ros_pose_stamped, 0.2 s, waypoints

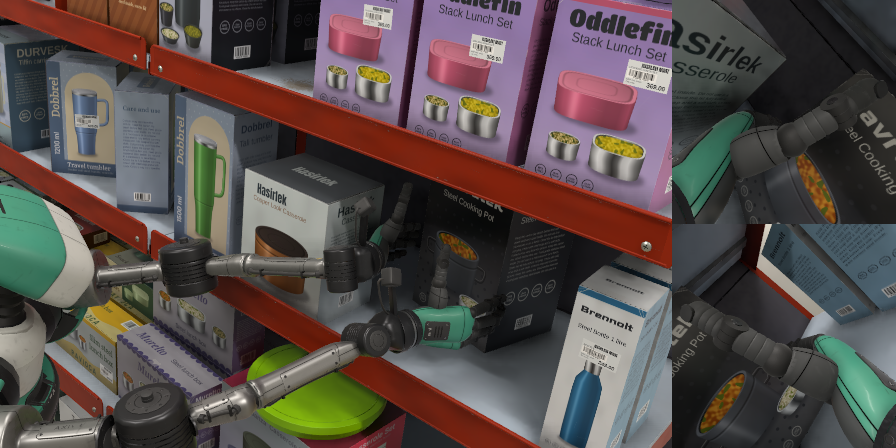R 820 35 1218, 42 91 0, 91 -42 0, 76, tips 123 19 41, 23 111 122, 4 108 126, -12 104 122, -29 103 103. L 774 143 1256, 97 21 -11, 22 -97 6, 81, tips 123 -19 41, 22 -112 121, 4 -116 123, -13 -113 119, -29 -104 102. Camera 481 -1069 1832, 9 91 -41, 99 -6 10
right_pose: {position: {x: 0.8202, y: 0.0351, z: 1.2182}, orientation: {x: -0.596, y: -0.381, z: -0.595, w: 0.381}}
right_gripper: {position: 0.0756}
right_thumb: {thumb_x: 0.1233, thumb_y: 0.0190, thumb_z: 0.0412}
right_index: {index_x: 0.0230, index_y: 0.1111, index_z: 0.1221}
right_middle: {middle_x: 0.0042, middle_y: 0.1082, middle_z: 0.1260}
right_ring: {ring_x: -0.0118, ring_y: 0.1040, ring_z: 0.1223}
right_little: {little_x: -0.0290, little_y: 0.1029, little_z: 0.1028}
left_pose: {position: {x: 0.7744, y: 0.1425, z: 1.2556}, orientation: {x: -0.739, y: -0.102, z: -0.664, w: 0.049}}
left_gripper: {position: 0.0807}
left_thumb: {thumb_x: 0.1229, thumb_y: -0.0187, thumb_z: 0.0411}
left_index: {index_x: 0.0217, index_y: -0.1124, index_z: 0.1215}
left_middle: {middle_x: 0.0040, middle_y: -0.1164, middle_z: 0.1234}
left_ring: {ring_x: -0.0128, ring_y: -0.1126, ring_z: 0.1194}
left_little: {little_x: -0.0292, little_y: -0.1041, little_z: 0.1020}

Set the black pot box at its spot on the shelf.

right_pose: {position: {x: 0.8360, y: 0.0463, z: 1.2148}, orientation: {x: -0.590, y: -0.381, z: -0.606, w: 0.373}}
right_gripper: {position: 0.0751}
right_thumb: {thumb_x: 0.1238, thumb_y: 0.0190, thumb_z: 0.0413}
right_index: {index_x: 0.0232, index_y: 0.1107, index_z: 0.1216}
right_middle: {middle_x: 0.0042, middle_y: 0.1081, middle_z: 0.1260}
right_ring: {ring_x: -0.0117, ring_y: 0.1039, ring_z: 0.1224}
right_little: {little_x: -0.0279, little_y: 0.1041, little_z: 0.1022}
left_pose: {position: {x: 0.7889, y: 0.1555, z: 1.2511}, orientation: {x: -0.738, y: -0.092, z: -0.666, w: 0.056}}
left_gripper: {position: 0.0809}
left_thumb: {thumb_x: 0.1229, thumb_y: -0.0187, thumb_z: 0.0410}
left_index: {index_x: 0.0217, index_y: -0.1129, index_z: 0.1215}
left_middle: {middle_x: 0.0040, middle_y: -0.1162, middle_z: 0.1234}
left_ring: {ring_x: -0.0127, ring_y: -0.1124, ring_z: 0.1195}
left_little: {little_x: -0.0286, little_y: -0.1043, little_z: 0.1023}
